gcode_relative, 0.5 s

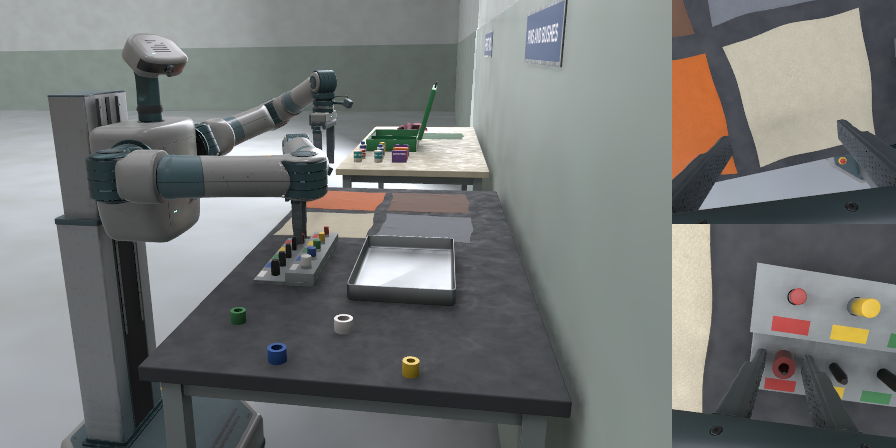R 405 143 30, 1 -1 -100, 0 -100 1, 44. L 422 435 190, 0 0 -100, -9 -100 0, 128. Base. Camera 799 -1440 534, -17 95 -28, 98 18 -1

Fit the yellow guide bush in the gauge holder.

T1 G91 G1 X0.8 Y-1.2 Z38.0
